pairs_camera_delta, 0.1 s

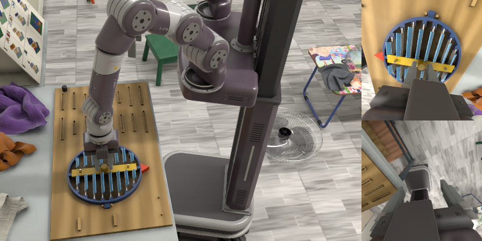R -171 -278 1649, -5 70 71, 12 -70 70, 94. L -224 128 1288, -6 69 72, -98 8 -16, 28. Base. Camera 1072, 5 -70 -71

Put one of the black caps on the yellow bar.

R: position x=+0 y=+0 z=+0 | L: position x=-2 y=-19 z=-6 rotation rx=+0.1 ry=+0.1 rz=-0.1 | base forward=+0 left=+0 turn_left=+0.0
